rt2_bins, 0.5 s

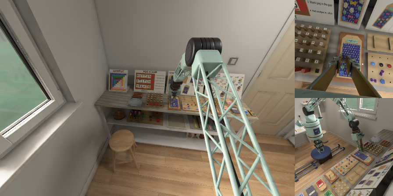R 1095 93 62, 39 0 -92, 0 -100 0, 19. Base. Camera 66 222 821, 80 11 -59, 14 -99 0

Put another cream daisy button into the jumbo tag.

0 128 128 120 128 128 128 232 128 128 128
